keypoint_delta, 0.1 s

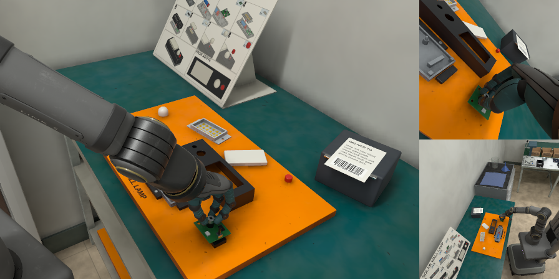R 12 450 414, 0 100 0, 84 0 55, 5, tips 13 30 104, 18 46 105, 3 49 105. Camera 499, 2 58 81, 100 -3 0

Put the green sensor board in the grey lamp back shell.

R473484538504500502496500497t501509498i500494498m500496498
